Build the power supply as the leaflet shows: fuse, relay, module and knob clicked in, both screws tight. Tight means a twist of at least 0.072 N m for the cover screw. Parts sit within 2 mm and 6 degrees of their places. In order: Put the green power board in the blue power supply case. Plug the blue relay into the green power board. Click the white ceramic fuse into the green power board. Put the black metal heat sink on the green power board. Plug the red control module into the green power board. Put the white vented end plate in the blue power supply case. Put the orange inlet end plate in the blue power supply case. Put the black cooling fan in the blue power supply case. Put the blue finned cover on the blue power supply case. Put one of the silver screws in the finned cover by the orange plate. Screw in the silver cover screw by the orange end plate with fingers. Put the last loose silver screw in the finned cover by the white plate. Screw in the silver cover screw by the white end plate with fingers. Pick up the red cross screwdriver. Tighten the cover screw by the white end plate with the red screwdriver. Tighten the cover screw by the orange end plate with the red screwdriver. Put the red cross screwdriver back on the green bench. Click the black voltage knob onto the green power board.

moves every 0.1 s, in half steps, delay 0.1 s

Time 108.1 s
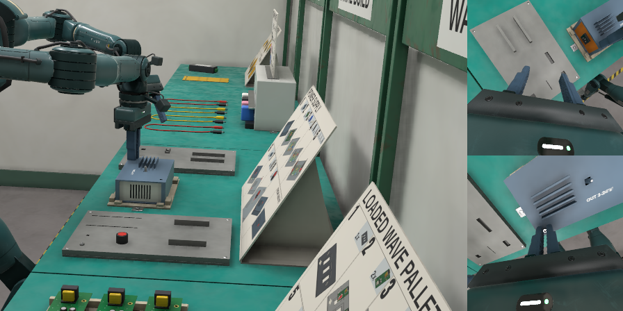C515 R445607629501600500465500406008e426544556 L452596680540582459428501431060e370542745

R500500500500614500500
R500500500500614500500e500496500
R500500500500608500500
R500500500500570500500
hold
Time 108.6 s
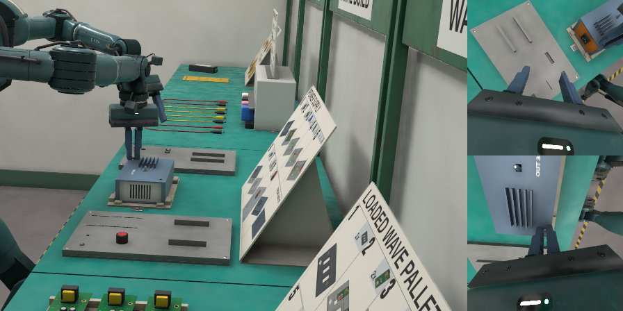C515 R445607629501600500401501487008e426544556 L452596680540582459428501430060e370542745

R500500500500504500500
hold
R500500500500500500514
R500500500500500500505
hold
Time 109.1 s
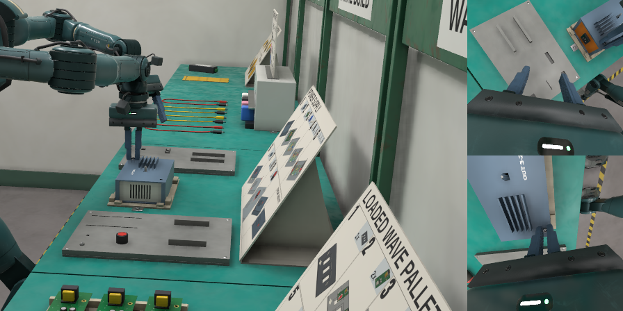C515 R445607629501600500400501492013e426544556 L452597680540582459428501430060e370542745

hold
R500500500500492500500
R500500500500454500500
R500500500500412500500
R500500500500390500500
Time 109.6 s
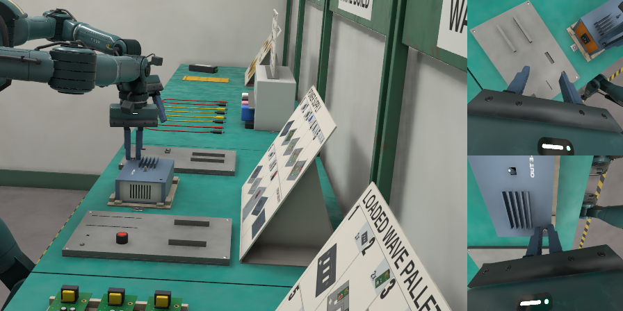C515 R445607629501600500408501461013e426544556 L452596680540582459428501431060e370542745

R500500500500386500500
R500500500500386500500
R500500500500386500500
R500500500500386500500
R501500501500386500500
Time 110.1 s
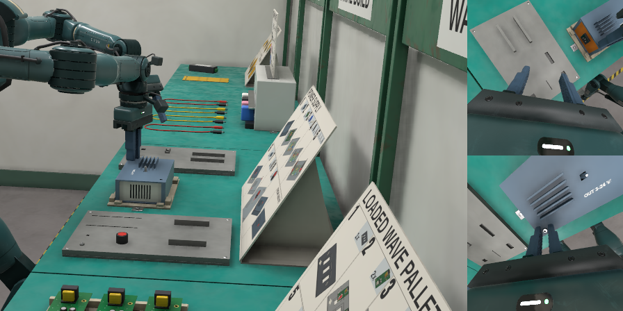C515 R445607629501600500485500401013e426544556 L452596680540582459428501431060e370542745

R500500500500386500500
R500500500501386499500
R500498500501386499500
R500498500500386500500
R500500500500384500500
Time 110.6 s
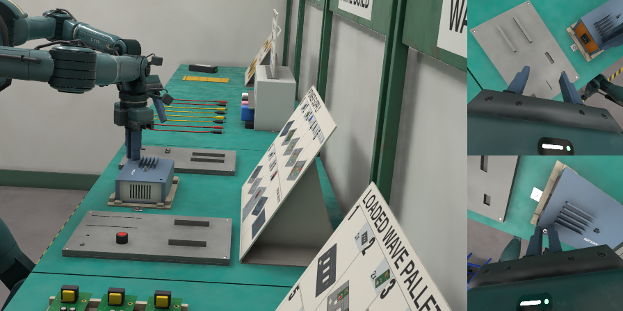C515 R445607629501600501570499428013e426543556 L452596680540582459428501430060e370542745

R500502500500386500500
R499500499500386500500
R499500499500386500500
R500500500500384500500
R500500500500386500500
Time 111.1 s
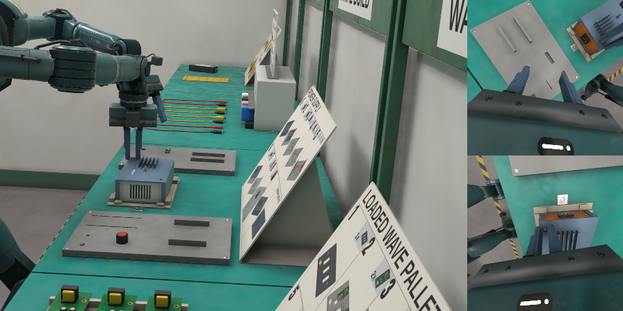C515 R445607629501600500597499523013e426543556 L452596680540582459428501430060e370542745

R500500500500386500500
R501500499500386500500
R501500499500386500500
R500500500500386500500
R500500500500386500500
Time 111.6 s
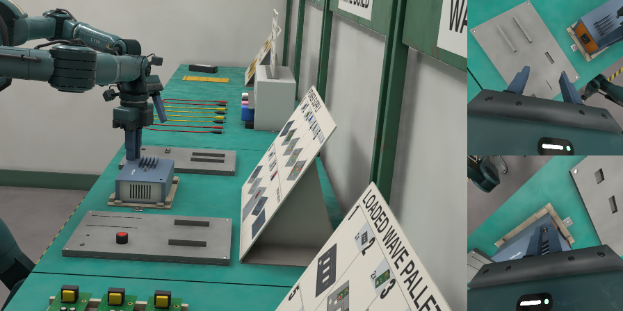C515 R445607629501600500531500595013e426543556 L452596680540582459428501430060e370542745

R500500500500386500500
R500500500500386500500
R500500500500384500500
R501500501500384500500
R501500501500394500500
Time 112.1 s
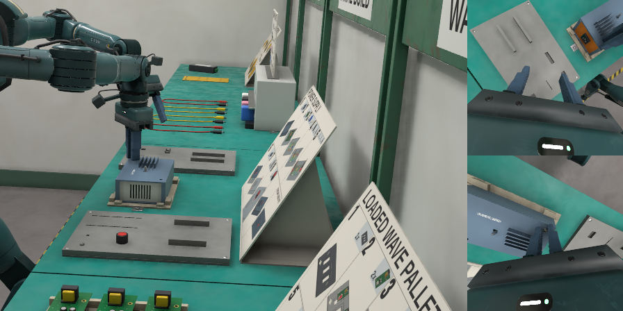C515 R445607629501600500434501575013e426543556 L452596680540582459428501430060e370542745

R500500500500432500500
R500500500500472500487
R500500500
hold
hold
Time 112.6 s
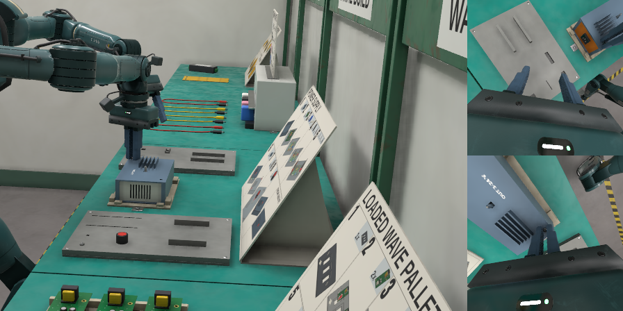C515 R445607629501600500409501542008e426543557 L452596680540582459428501430060e370542745

R500500500501508499500
R500500500501546499500
R500500500500588500500
R500500500500610500500
R500500500500614500500
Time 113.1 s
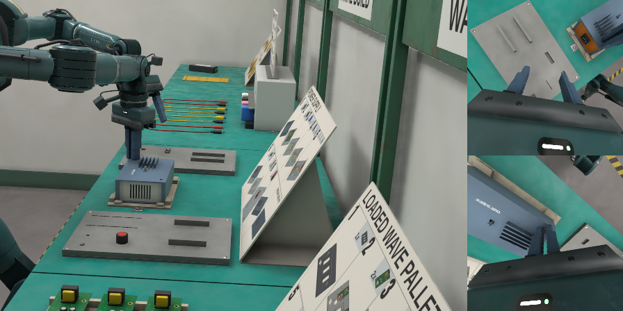C515 R445607629501600500435501576008e426543556 L452596680540582459428501430060e370542745

R500500500500614500500
R500500500500614500500
R500500500500614500500e500494500
R500500500501614501500
R500500500501614501500
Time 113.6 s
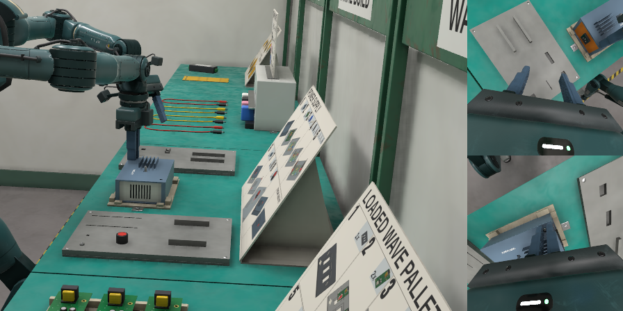C515 R445607629502600500531500595008e426543557 L452597680540582459428501431060e370542745

R500500500500616500500
R500500500500614500500
R500500500500614500500
R500500500500614500500
R500500500500614500500
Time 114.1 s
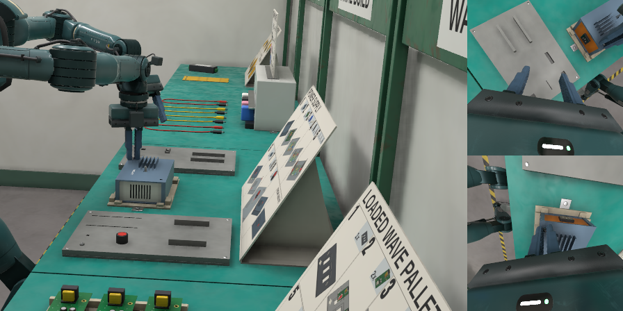C515 R445607629501600500597499523008e426543556 L452596680540582459428501431060e370542745

R500500500500616500500
R500500500500616500500
R500500500500614500500
R500500500500614500500
R500500500500614500500
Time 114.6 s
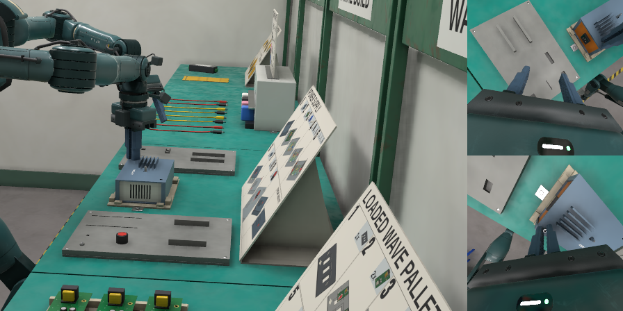C515 R445607629501600500570499428008e426543556 L452596680540582459428501430060e370542745

R500500500500614500500
R500500500500614500500
R500500500500614500500
R500500500500616500500
R500500500500616500500
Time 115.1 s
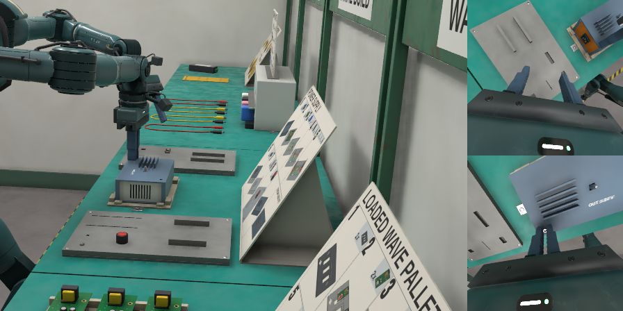C515 R445607629501600500465501406008e426544556 L452596680540582459428501430060e370542745

R500500500500614500500e500496500
R500500500500614500500
R500500500500614500500
R500500500500606500500
R500500500500568500500
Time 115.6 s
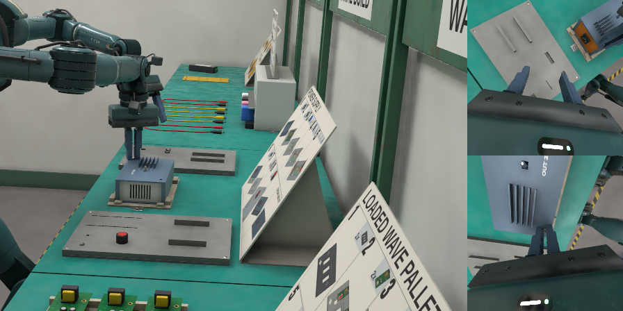C515 R445607629501600500402501480008e426544556 L452596680540582459428501430060e370542745

R500500500500528500500
hold
hold
R500500500500500500514
R500500500500500500505
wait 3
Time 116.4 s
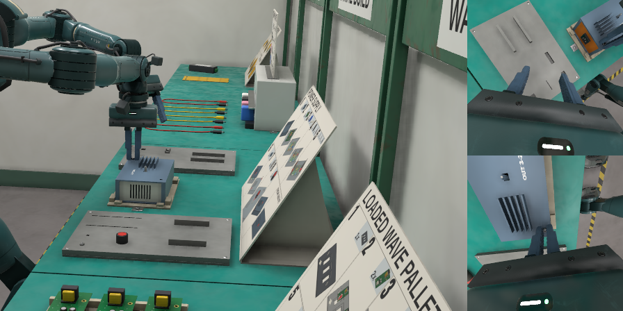C515 R445607629501600500400501493008e426544556 L452596680540582459428501430060e370542745

hold
R500500500500492500500
R500500500500454500500
R500500500500412500500
R500500500500390500500
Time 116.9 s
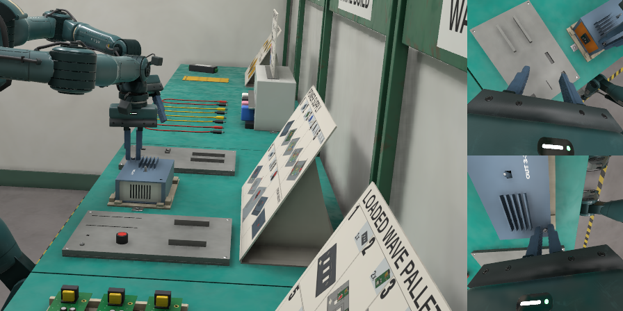C515 R445607629501600500402501480013e426544556 L452596680540582459428501430060e370542745

R500500500500386500500
R500500500500386500500
R500500500500386500500
R500500500500386500500
R500500500500384500500
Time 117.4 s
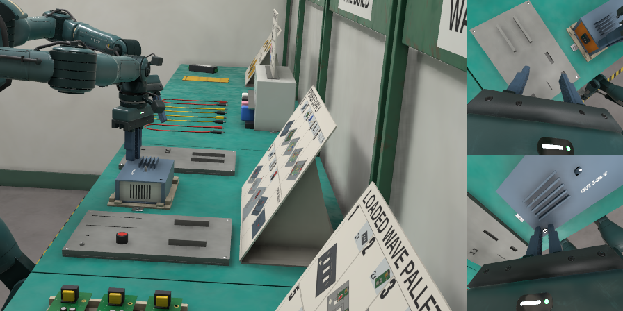C515 R445607629501600500465501406013e426544556 L452596680540582459428501430060e370542745

R500500500500384500500
R500500500500386500500
R500500500500386500500
R500500500500386500500
R500500500500384500500
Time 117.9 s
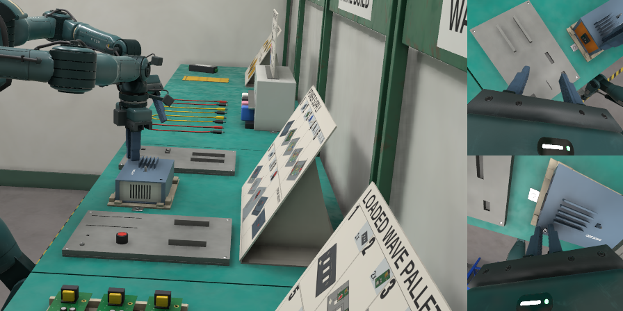C515 R445607629501600500570499428013e426544556 L452596680540582459428501430060e370542745

R500500500500386500500
R500500500500386500500
R500500500500386500500
R500500500500386500500
R500500500500386500500
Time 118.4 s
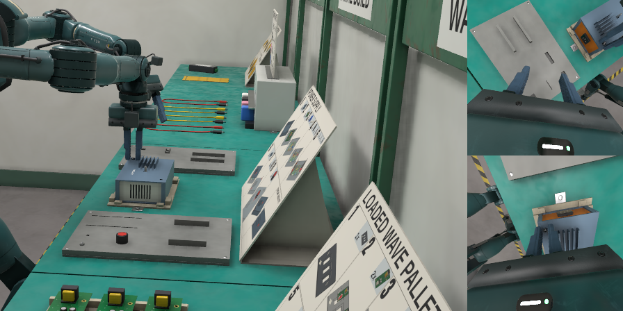C515 R445607629501600500599499513013e426543557 L452596680540582459428501430060e370542745

R500500500500386500500
R500500500500384500500
R501500499500384500500
R501500499500386500500
R500500500500386500500
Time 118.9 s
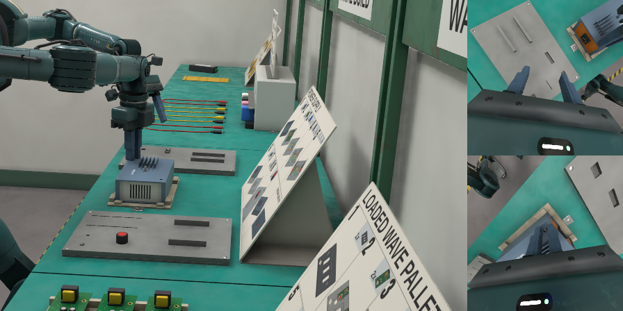C515 R445607629501600500539499592013e426543556 L452596680540582459428501430060e370542745

R500500500500386500500
R500500500500386500500
R500500500500386500500
R500500500500386500500
R500500500500394500500
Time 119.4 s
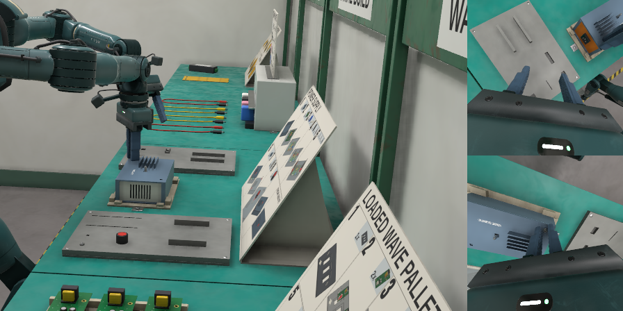C515 R445607629501600500442500581013e426543556 L452596680540582459428501430060e370542745

R500500500500430500500
R500500500499472499487
hold
hold
hold
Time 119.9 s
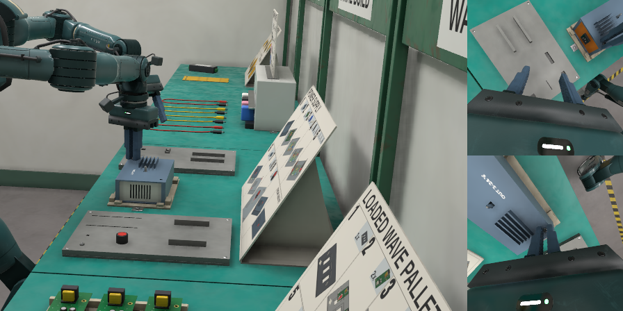C515 R445607629502600500409501542009e426543556 L452596680540582459428501430060e370542745

R500500500500508500500
R500500500500544500500
R500500500501584501500
R500500500501606501500
R500500500500610500500
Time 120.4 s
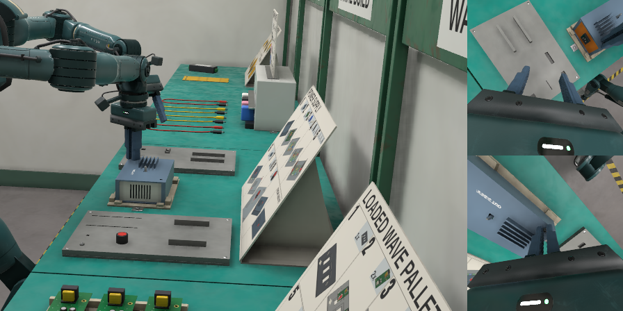C515 R445607629501600500426501567008e426543556 L452596680540582459428501430060e370542745

R500500500500610500500
R500500500500610500500
R500500500500610500500
R500500500500610500500e500496500
R500500500500608500500
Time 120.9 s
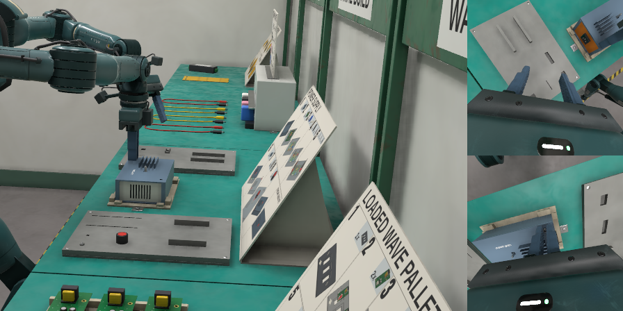C515 R445607629501600500516500599008e426544556 L452596680540582459428501430060e370542745

R500500500500610500500
R500500500500610500500
R500500500500610500500
R500500500500610500500
R500500500500610500500
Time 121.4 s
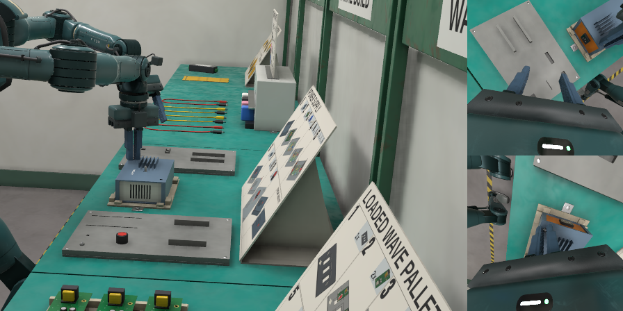C515 R445607629501600500591499541008e426543557 L452597680540582459428501430060e370542745

R500500500500610500500
R500500500500610500500
R500500500500610500500
R500500500500604500500
R500500500500566500500
